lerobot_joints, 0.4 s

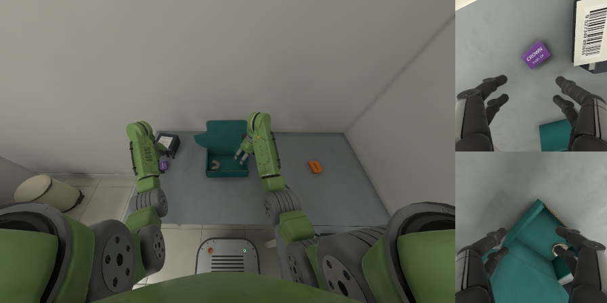R joints -10 3 47 63 132 139 3, 542 -94 131, 4 11 -99, -71 71 5, 80, tips 18 -48 147, 18 48 146, -18 49 146, -18 -49 146. L joints 20 10 33 62 132 139 -93, 524 340 82, -2 -9 -100, 93 -36 2, 79, tips 18 48 147, 18 -47 146, -18 -48 146, -18 48 146. Torso joints 763. Base. Head 0 55. Camera 106 1 799, 57 0 -82, 0 -100 0
{"right_j1.pos": -9.6, "right_j2.pos": 2.7, "right_j3.pos": 46.6, "right_j4.pos": 63.2, "right_j5.pos": 132.4, "right_j6.pos": 139.5, "right_j7.pos": 3.3, "right_grip.pos": 63, "right_thumb_x.pos": 18.5, "right_thumb_y.pos": -47.5, "right_thumb_z.pos": 147.0, "right_index_x.pos": 18.4, "right_index_y.pos": 48.2, "right_index_z.pos": 146.4, "right_middle_x.pos": -18.4, "right_middle_y.pos": 48.7, "right_middle_z.pos": 146.4, "right_ring_x.pos": -18.4, "right_ring_y.pos": -48.8, "right_ring_z.pos": 146.1, "left_j1.pos": 20.2, "left_j2.pos": 10.1, "left_j3.pos": 33.3, "left_j4.pos": 62.2, "left_j5.pos": 131.6, "left_j6.pos": 138.7, "left_j7.pos": -93.2, "left_grip.pos": 63, "left_thumb_x.pos": 18.5, "left_thumb_y.pos": 47.8, "left_thumb_z.pos": 146.6, "left_index_x.pos": 18.4, "left_index_y.pos": -47.5, "left_index_z.pos": 146.5, "left_middle_x.pos": -18.4, "left_middle_y.pos": -47.9, "left_middle_z.pos": 146.3, "left_ring_x.pos": -18.4, "left_ring_y.pos": 47.8, "left_ring_z.pos": 146.3, "t1.pos": 762.9, "forward.pos": 0.0, "left.pos": 0.0, "turn_left.pos": 0.0, "pan.pos": 0.0, "tilt.pos": 55.1}

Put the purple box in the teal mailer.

{"right_j1.pos": 2.6, "right_j2.pos": -4.0, "right_j3.pos": 50.0, "right_j4.pos": 68.5, "right_j5.pos": 133.9, "right_j6.pos": 140.2, "right_j7.pos": 17.1, "right_grip.pos": 63, "right_thumb_x.pos": 18.4, "right_thumb_y.pos": -47.7, "right_thumb_z.pos": 147.0, "right_index_x.pos": 18.4, "right_index_y.pos": 48.0, "right_index_z.pos": 146.3, "right_middle_x.pos": -18.4, "right_middle_y.pos": 48.9, "right_middle_z.pos": 146.0, "right_ring_x.pos": -18.4, "right_ring_y.pos": -49.0, "right_ring_z.pos": 146.4, "left_j1.pos": 20.8, "left_j2.pos": 16.6, "left_j3.pos": 28.6, "left_j4.pos": 55.4, "left_j5.pos": 135.7, "left_j6.pos": 126.7, "left_j7.pos": -126.0, "left_grip.pos": 63, "left_thumb_x.pos": 18.5, "left_thumb_y.pos": 48.0, "left_thumb_z.pos": 146.6, "left_index_x.pos": 18.4, "left_index_y.pos": -48.3, "left_index_z.pos": 146.3, "left_middle_x.pos": -18.4, "left_middle_y.pos": -48.3, "left_middle_z.pos": 146.3, "left_ring_x.pos": -18.4, "left_ring_y.pos": 48.1, "left_ring_z.pos": 146.3, "t1.pos": 762.8, "forward.pos": 0.1, "left.pos": 0.0, "turn_left.pos": 0.0, "pan.pos": 0.0, "tilt.pos": 55.1}
